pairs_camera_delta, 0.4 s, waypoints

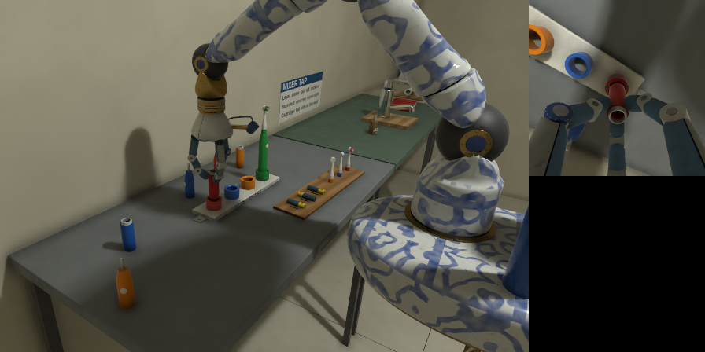R -118 -6 908, -3 91 41, -52 34 -79, 18, tips 0 -17 146, 15 9 146, -15 9 146. Base. Camera 1274, 4 -91 -41

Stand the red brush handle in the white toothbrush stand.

position x=-1 y=+19 z=+9 rotation rx=+0.2 ry=-0.3 rz=+0.4 grip=-13 thumb thumb_x=+0 thumb_y=+15 thumb_z=-8 index index_x=-19 index_y=-12 index_z=-12 middle middle_x=+19 middle_y=-12 middle_z=-12 | base forward=+0 left=+0 turn_left=+0.0
